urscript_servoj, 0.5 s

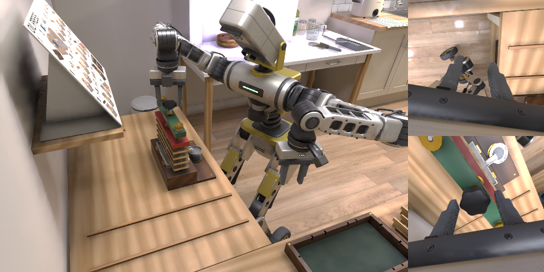R joints 127 23 -100 80 -57 101 12, 440 -88 1078, 0 0 -100, -72 70 0, 58. L joints 131 75 -112 112 -73 103 -92, 359 351 973, 0 0 -100, 77 -64 0, 41. Torso joints 301. Base. Camera 980 615 1539, -59 -58 -56, -71 70 2
servoj([2.2153, 0.3937, -1.7371, 1.4020, -0.9950, 1.7592, 0.2165]) # right
rq_move(120) # right
servoj([2.2944, 1.3091, -1.9542, 1.9630, -1.2794, 1.7980, -1.6108]) # left
rq_move(161) # left
set_torso([0.301])
set_base([0.000, 0.000, 0.0000])

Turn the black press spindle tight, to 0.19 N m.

servoj([2.1282, 0.4074, -1.6036, 1.4109, -1.0845, 1.8250, -0.7915]) # right
servoj([2.2942, 1.3091, -1.9546, 1.9638, -1.2800, 1.7971, -1.6105]) # left
set_base([0.000, 0.000, 0.0002])
